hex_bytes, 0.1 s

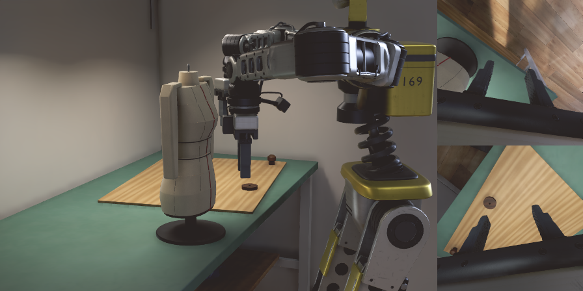R 45 294 1757, 0 100 0, -81 0 -59, 69. L 52 318 1290, 0 100 0, 5 0 -100, 52. Base. Camera 524, 0 20 98, 100 0 0

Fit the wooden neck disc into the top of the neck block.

7A87588F87FD8047DA5F880080080080080080086A800800800
